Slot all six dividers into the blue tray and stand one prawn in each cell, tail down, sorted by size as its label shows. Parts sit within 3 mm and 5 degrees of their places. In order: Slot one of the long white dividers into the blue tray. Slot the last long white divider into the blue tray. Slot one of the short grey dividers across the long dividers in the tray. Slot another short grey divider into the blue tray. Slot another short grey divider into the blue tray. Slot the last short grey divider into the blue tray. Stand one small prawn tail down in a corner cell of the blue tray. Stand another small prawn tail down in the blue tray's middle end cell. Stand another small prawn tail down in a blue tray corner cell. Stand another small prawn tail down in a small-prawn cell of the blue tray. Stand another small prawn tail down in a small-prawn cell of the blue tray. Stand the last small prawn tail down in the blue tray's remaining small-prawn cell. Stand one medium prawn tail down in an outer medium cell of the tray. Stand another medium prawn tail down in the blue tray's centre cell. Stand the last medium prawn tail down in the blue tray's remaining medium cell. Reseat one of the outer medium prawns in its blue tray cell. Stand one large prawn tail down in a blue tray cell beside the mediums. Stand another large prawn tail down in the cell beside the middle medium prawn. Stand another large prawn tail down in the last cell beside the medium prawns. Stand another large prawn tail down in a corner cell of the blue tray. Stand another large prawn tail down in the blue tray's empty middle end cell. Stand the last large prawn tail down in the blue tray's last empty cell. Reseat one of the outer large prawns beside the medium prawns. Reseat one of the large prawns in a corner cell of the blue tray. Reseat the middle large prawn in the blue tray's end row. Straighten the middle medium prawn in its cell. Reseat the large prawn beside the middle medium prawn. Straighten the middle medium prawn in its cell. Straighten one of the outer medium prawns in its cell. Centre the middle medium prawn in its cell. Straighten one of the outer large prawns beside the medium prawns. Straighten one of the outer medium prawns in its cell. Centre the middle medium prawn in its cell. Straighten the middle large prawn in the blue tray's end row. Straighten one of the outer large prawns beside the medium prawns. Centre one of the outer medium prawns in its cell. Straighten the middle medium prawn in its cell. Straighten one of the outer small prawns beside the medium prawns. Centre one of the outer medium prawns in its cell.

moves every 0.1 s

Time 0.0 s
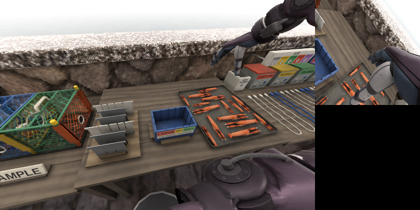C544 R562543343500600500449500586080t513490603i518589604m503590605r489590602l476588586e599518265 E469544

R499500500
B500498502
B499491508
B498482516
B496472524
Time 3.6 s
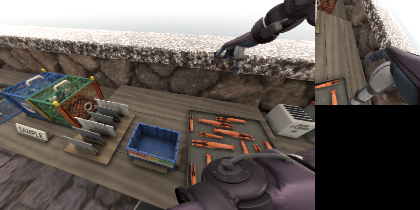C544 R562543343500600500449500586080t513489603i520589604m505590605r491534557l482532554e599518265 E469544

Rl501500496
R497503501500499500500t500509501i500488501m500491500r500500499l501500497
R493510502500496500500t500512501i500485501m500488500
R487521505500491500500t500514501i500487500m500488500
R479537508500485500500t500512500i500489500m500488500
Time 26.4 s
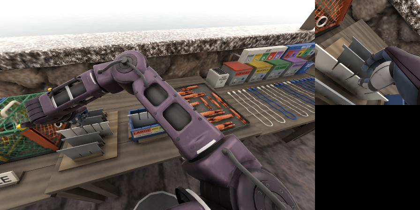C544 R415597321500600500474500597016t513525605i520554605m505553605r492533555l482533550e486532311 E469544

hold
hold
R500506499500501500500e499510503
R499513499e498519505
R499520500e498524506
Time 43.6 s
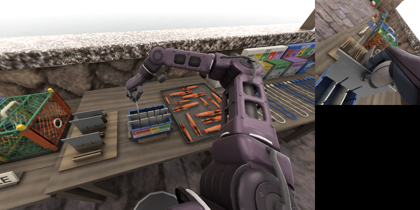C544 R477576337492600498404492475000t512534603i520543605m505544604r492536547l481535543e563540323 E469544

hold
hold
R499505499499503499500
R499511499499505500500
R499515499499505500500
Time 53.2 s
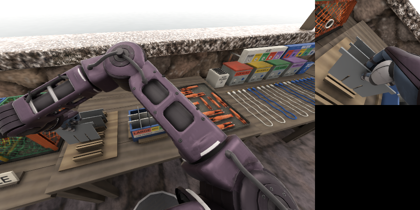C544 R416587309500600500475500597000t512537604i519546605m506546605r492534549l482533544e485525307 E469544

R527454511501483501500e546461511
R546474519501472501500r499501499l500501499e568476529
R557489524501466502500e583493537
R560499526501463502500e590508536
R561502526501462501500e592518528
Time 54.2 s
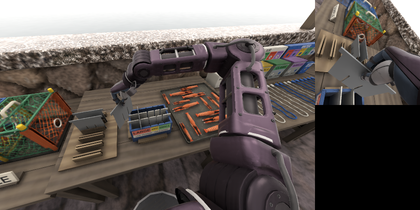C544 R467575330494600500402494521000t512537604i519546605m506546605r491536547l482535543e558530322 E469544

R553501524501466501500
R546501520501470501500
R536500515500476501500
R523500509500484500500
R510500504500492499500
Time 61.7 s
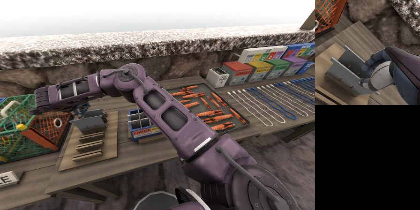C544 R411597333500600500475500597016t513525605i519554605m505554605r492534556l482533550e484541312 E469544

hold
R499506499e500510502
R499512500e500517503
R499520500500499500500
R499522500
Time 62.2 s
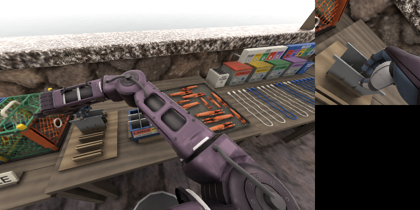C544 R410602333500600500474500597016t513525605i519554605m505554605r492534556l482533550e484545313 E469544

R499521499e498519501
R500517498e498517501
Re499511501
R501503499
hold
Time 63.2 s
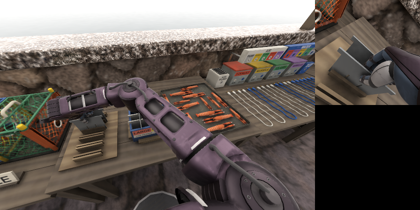C544 R410608333500600500474500596002t513532605i520547606m505547605r492534556l482533550e484552313 E469544

Rt500505500i500494500m500495500
Rt500507497i499496498m500497498
Rt503524488i497489494m499490493r500500498l501500498
Rt506537476i495483490m498483489
Rt507539473i495480489m498481488r500500497
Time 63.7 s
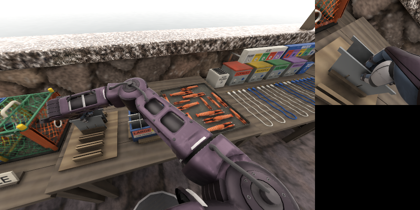C544 R410608333500600500474500596000t513535604i520545605m505545605r492534554l482533548e484552313 E469544

Rl501500498
R500499499r500500498
R500495499m498481487r500500498l500500498
R500487499i495479488r500500498l500500498
R500476499
R500465498t506537474r500500498l500500498
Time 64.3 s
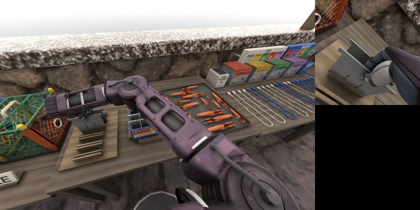C544 R410603333500600500474500596000t513535604i520545605m505544604r492533551l482533545e485549313 E469544

R500454499e501471497
R500443499e502459493
R508441500500496500500i495480489r500501499l500501499e511450496
R521448500501489500500e530448504
R540465504501481501500e553452515
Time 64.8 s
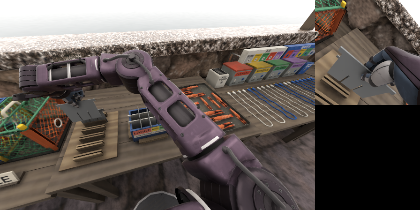C544 R413579333500600501468499595000t513536604i520545605m505544604r492534549l482534543e490530313 E469544

R556483506500473501500r500501499l500501499e573470526
R565497507500468501500e586490530
R568501507500466501500e590505527
R567502506500466501500e590513519
R567501506500465501500i495479488r499501499e588520510
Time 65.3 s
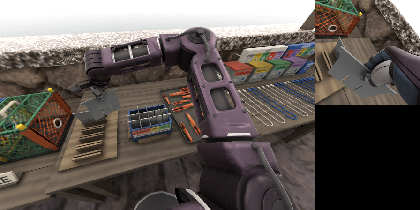C544 R443574336497600501425497567000t513536604i519545605m505544604r492535548l482535543e529524324 E469544

R566502506501466501500e582525502
R566502507501466502500e577528494
R566502507501466502500
R566502507501465501500
R563502507501467501500
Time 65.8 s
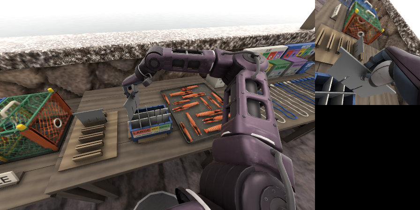C544 R475575340494600500401494515000t513535604i520545605m505545604r491536547l482535542e565537321 E469544

R557502506500470501500
R548501505500475501500
R537501504500480500500e516508491
R524501503500486500500e509501494
R511501501
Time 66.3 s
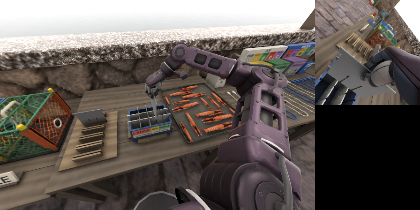C544 R497576342492600498403491476000t513535604i520545605m505545604r491536547l482535542e577544316 E469544

hold
hold
hold
hold
R500505499500500499500
R500511499
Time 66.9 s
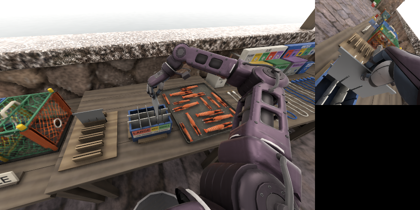C544 R498577343493600498404492474000t513535604i520545605m505545604r491536547l482535542e577544316 E469544

R500515499500500499500
R499515499
R499514499
R500511499
R500507499
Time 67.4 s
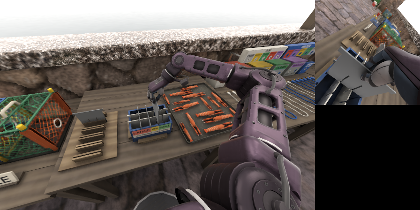C544 R498584343493600498404493474000t513535604i520545605m505545604r491536547l482535542e577546316 E469544

hold
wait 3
R499499498
R499500498
R499501498
R499503499
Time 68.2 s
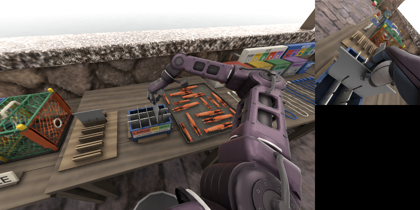C544 R498585342493600498404493474000t513535604i520545605m505545604r491536547l482535542e577546316 E469544

R499504499
R499505499
R500504499
R500502499
hold
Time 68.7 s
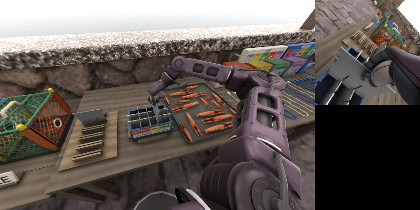C544 R498587342493600498404493474000t513535604i520545605m505545604r491536547l482535542e578547316 E469544

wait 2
R499506499
R499514499
R500525499
R500531500
R500535499
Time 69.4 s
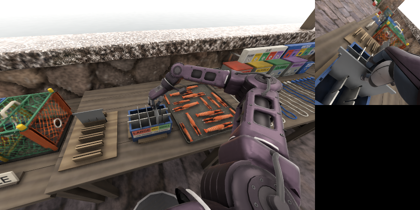C544 R498595342493600497404493474000t513535604i520545605m505545604r491536547l482535542e578550316 E469544

R499534499
R500529499e498506501
R500522499
R499515499
R500511499t505529483i496484492m499485491
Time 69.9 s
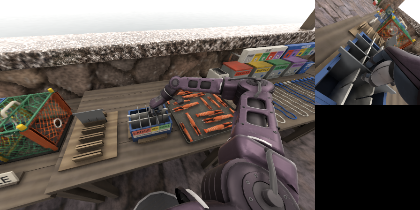C544 R498609342493600497404493474000t513535604i520545605m505545604r491536547l482535542e577553317 E469544

R500505499t501511496i499494498m500495498
Rt500499500i500501500m500501500
Rt500497500i501503500m500503500
Rt500496500i500505500m500505500
Rt500492500i500508500m500508500r500500503l500500502
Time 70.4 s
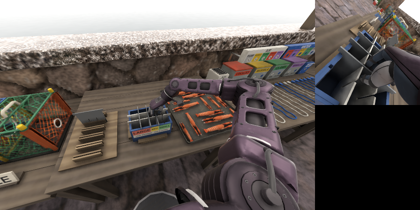C544 R498610342493600498404493474003t513532604i520548605m505548605r491536547l482535542e577554317 E469544

Ri500506500m500506500r500499503l500499503
Ri500503500m500503500r500498506l501498505
Rr500500503l500499503
Rr500500503
Rl500500501
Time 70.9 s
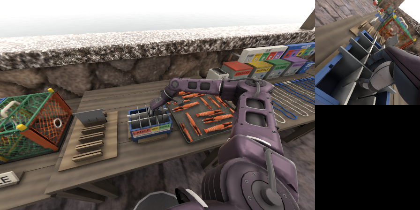C544 R498610342493600498404493474016t513525604i520554605m505554605r491534553l481533548e577554317 E469544

Rr500500502l501500501
Rl501500501
Rr500500501l501500501
R499495499l500500501
R499487499r500499501l500500501
R493476499500503500500l500500501
R482466499500508499500
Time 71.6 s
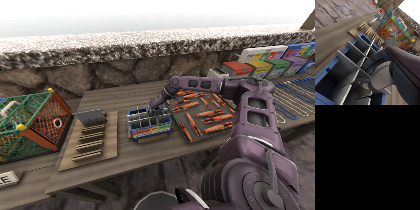C544 R497605342493600498403493475016t513525604i520554605m505554605r491534555l482533549e577553316 E469544

R465469500500517499500
R447482500500526498500e471481516
R435494500499532499500e458476520
R430498500499534499500
R430499500500534499500
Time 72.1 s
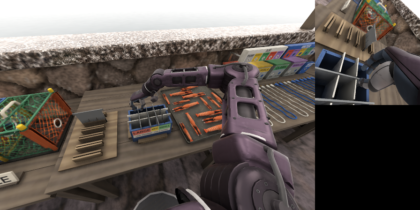C544 R473597343495600499402496518016t513525604i520554605m505554605r491534555l482533550e561542324 E469544

R429499500500535499500
R430499500500535499500
R429499501500536499500
R430499501500535499500
R429499501501535499500e410499484
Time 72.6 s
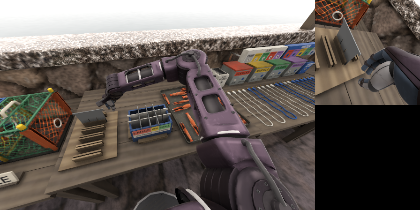C544 R439597344498600500428499569016t513525604i520554605m505554605r491534555l482533550e523537328 E469544

R431499501501535499500
R433499500501533498500
R444500499500528499500
R460501498500520499500
R478501499500512500500e467518477
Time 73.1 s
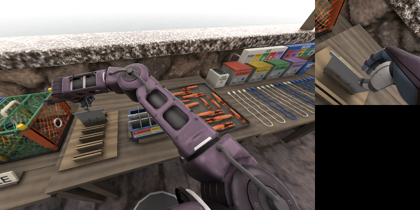C544 R410596345500600500470500595016t513525604i520554605m505554605r491534555l482533550e485542312 E469544

R492501499
R499501500501502500500
hold
R500500499500500500500
hold
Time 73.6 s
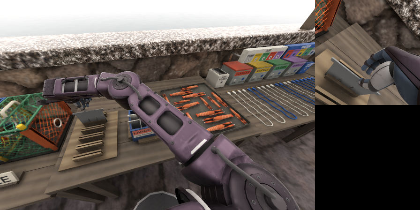C544 R407597345501600500474500597016t513525604i520554605m505554605r491534555l482533550e481545310 E469544

hold
R500505499
R499512499
R499519499e499518501
R500522500e501521502
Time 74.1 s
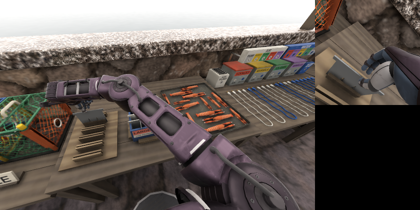C544 R407601345500600500474500597016t513525604i520554605m505554605r491534555l482533550e480548310 E469544

R500521500e501520501
R500517499e500514500
R500509498e500508500
Re501503501
hold
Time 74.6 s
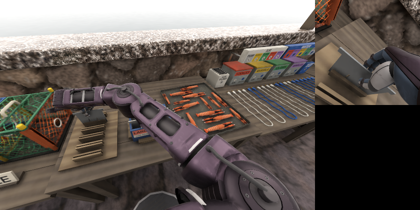C544 R407608345500600500474500597016t513525604i520554605m505554605r491534555l482533550e480554310 E469544

Rt500503500i499495500m500496500
hold
Rt500503500i500495500m500495500
Rt500503500i500495500m500495500
Ri500495500m500495500
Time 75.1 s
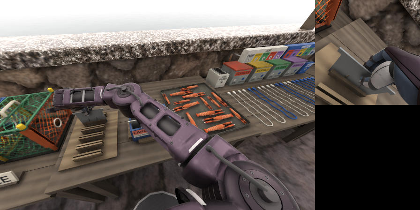C544 R407607345500600500474500597006t513529604i520548606m505548605r491534555l482533550e480554310 E469544

Rt500503501i500494500m500495500
Rt500503501m500495500
Rt500504500
R500500499t501509497i498494498m500497498
Rt503525487i496487494m499490493r500500498l501500498
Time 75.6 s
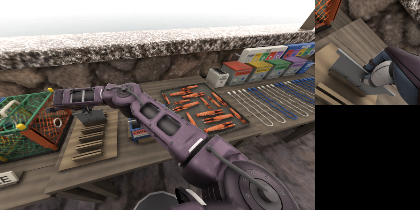C544 R407607345500600500474500597000t513531605i520543606m506543605r491534555l482533550e480554310 E469544

Rt506537476i494480489m498483488
Rt506539473i494478487m497482487r500500497l501500498
Ri493478487m497481487l500500498
Rr500500498
Rr500500498l500500498
Rr500500498
hold
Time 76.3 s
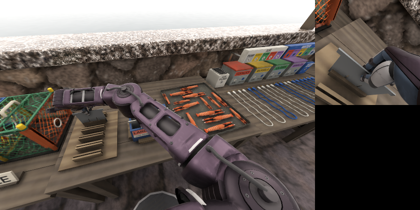C544 R407607345500600500474500597000t513533604i521542605m505542604r492533550l482533545e480554310 E469544

Ri492478488r500500498l501501498
R500495499
R500488499
R500477499i492478487r500501499l500501499
R500466498
R500454498
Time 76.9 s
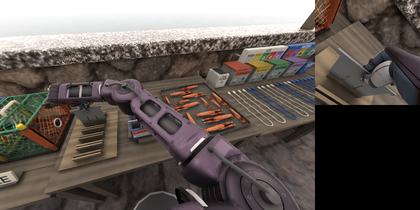C544 R407600345500600500474500597000t513533604i520542606m505542604r492534548l482535543e481550310 E469544

R500444498
R507442499500497500500r500501499
R519448499500491501500e529464516
R536463500501484501500e553460528
R553481500501477501500e573460532
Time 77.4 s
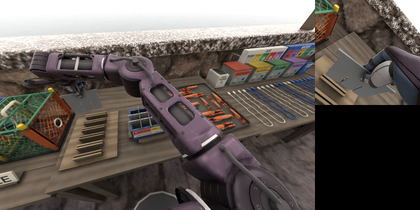C544 R414575345499600501464499593000t513533604i520542605m505543605r492535548l482535543e491534315 E469544

R565497499500472501500e585475532
R568502498499470501500
R568503498499470501500
R566502499500470501500
R566502498500470501500
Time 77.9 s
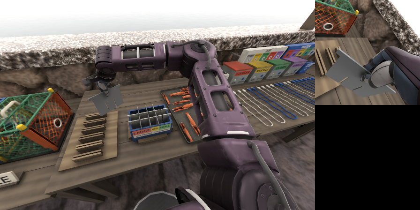C544 R445575345497600501424497565000t512533604i520542605m505543605r492535548l482535543e533531327 E469544

R566502498500470501500
R565502498500470501500
R565502499501470501500
R566502499501469501500
R566502499500469501500
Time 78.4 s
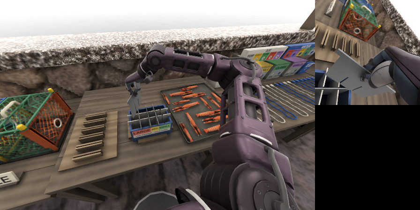C544 R477575344494600501402494520000t512533604i520542605m505543605r492535548l482535543e566542322 E469544

R562502499500471501500
R555502499500475501500e531508481
R546501499500479500500
R537500499500483500500
R525501499500488500500
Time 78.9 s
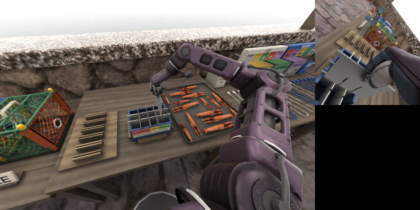C544 R502575344492600499402492480000t512533604i520541605m505543605r492535548l482535543e580546314 E469544

hold
hold
R499500499t509538473r499501499
hold
R500501499
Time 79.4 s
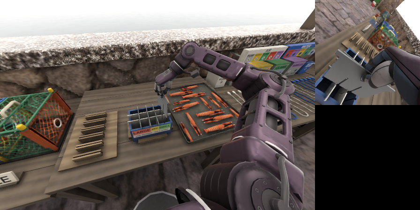C544 R506576344492600498404492475000t512533604i520542605m505543605r491536547l482535543e581547313 E469544

R500505499499503501500
R499510499499506502500
R499513499499507502500
R499514498500505502500
R499513498
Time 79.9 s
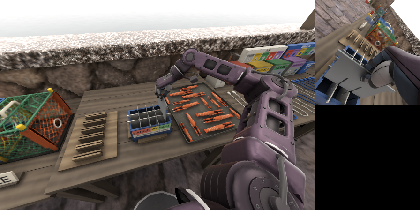C544 R506580344489599498402489482000t512533604i520542605m505543605r491536547l482535543e583549311 E469544

R499512499
hold
R499502499
hold
hold
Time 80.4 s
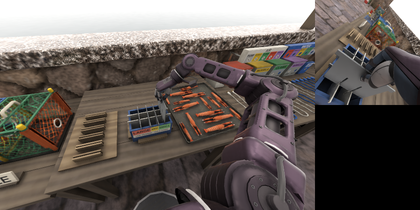C544 R506584344489599498402489483000t512533604i520542605m505543605r491536547l482535543e584550311 E469544

hold
hold
R499500500500499500500
hold
R499501499
R499503499
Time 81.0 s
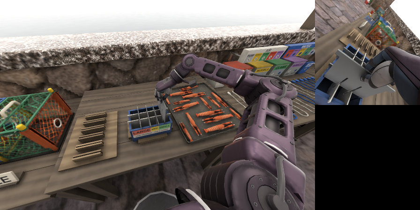C544 R505584344489599498402489482000t512533604i520542605m505543605r491536547l482535543e584550311 E469544

R499504499
R499505499
R500504499
R500503499
hold
